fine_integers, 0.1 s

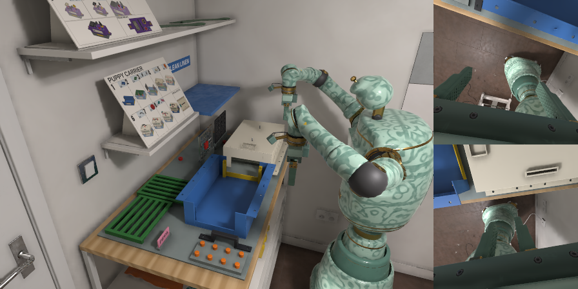R 439 -171 1195, 0 1 -100, 0 -100 -1, 30. L 379 299 1163, 0 0 -100, 0 -100 0, 110. Base. Camera 386 1228 1728, 25 -86 -45, -96 -27 -1
43854,-17133,119536,-31361,-26,0,3006,37866,29868,116275,31409,22,-3,11000,0,0,0

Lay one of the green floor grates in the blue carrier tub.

43863,-17134,119529,-31358,-23,3,3006,37866,29878,116271,31410,23,4,11000,0,111,-9
